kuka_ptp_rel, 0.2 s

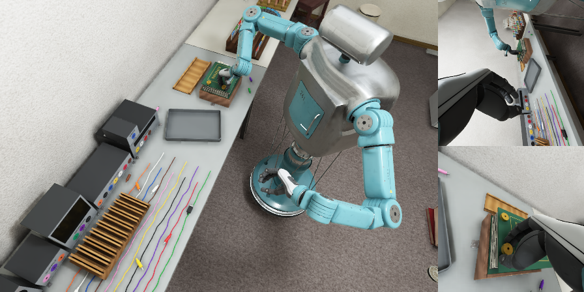R joints 86 68 -105 130 46 -102 139, 375 -373 129, 0 0 -100, 31 -95 0, 28, tips 15 25 124, 24 68 125, 7 68 125. L joints 27 61 -1 107 114 -73 -93, 468 293 300, 60 -33 -73, 25 94 -21, 15, tips 15 -32 125, 24 -62 125, 6 -62 126. Torso joints 324. Base. Camera 778 594 1110, -22 -51 -83, -95 31 5

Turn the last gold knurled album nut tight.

R: PTP_REL {A1 -0.28, A2 8.38, A3 -2.15, A4 4.79, A5 -11.09, A6 13.08, A7 -20.03}
R: GRIP(27.9)
L: PTP_REL {A1 0.01, A2 -0.03, A3 -0.03, A4 -0.10, A5 0.00, A6 -0.03, A7 -0.08}
